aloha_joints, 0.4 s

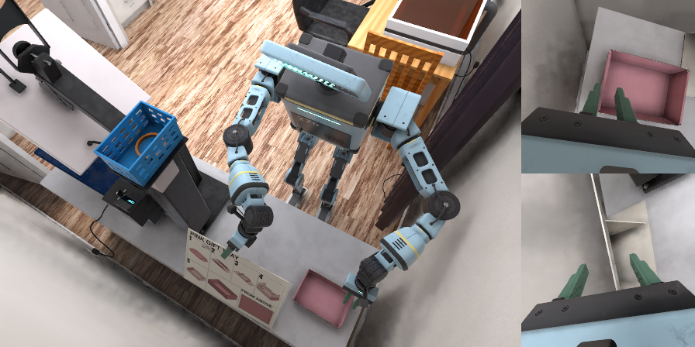R joints 111 -2 -83 47 -130 91 142, 699 -69 1047, 46 -34 -82, -87 -1 -49, 75. L joints 94 54 -91 80 -113 49 33, 635 387 856, 48 -3 -88, -4 -100 1, 26. Torso joints 454. Base. Camera 882 226 2178, -38 -27 -88, -49 87 -6
[1.636, 0.935, -1.580, 1.393, -1.966, 0.848, 0.575, 0.24, 1.929, -0.036, -1.449, 0.824, -2.267, 1.594, 2.473, 0.68, 0.454, 0.000, 0.000, 0.000]

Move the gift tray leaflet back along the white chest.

[1.735, 0.871, -1.501, 1.358, -1.888, 0.940, 0.531, 0.24, 1.930, -0.037, -1.449, 0.823, -2.267, 1.592, 2.472, 0.68, 0.454, 0.000, 0.000, 0.000]
